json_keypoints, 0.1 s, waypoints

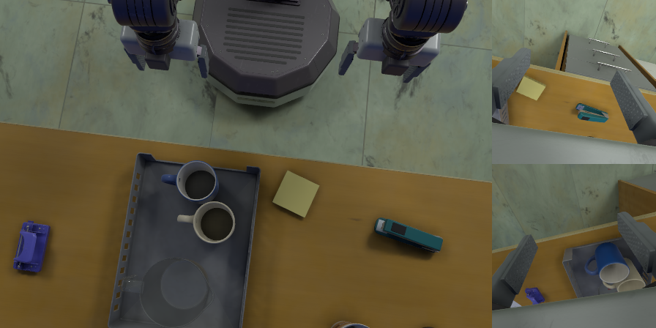R 493 -144 944, 0 0 -100, 0 100 0, 104. L 462 215 956, 0 0 -100, 0 100 0, 104. Camera 782 22 1695, -17 -2 -99, -12 99 0
{"right": {"points": [493.4, -144.1, 1064.0, 493.3, -206.1, 944.0, 493.3, -82.1, 944.0]}, "left": {"points": [462.0, 214.7, 1075.8, 461.9, 276.7, 955.8, 461.9, 152.7, 955.8]}}

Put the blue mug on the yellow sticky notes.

{"left": {"points": [462.0, 214.7, 1075.8, 461.9, 256.7, 955.8, 461.9, 172.7, 955.8]}}
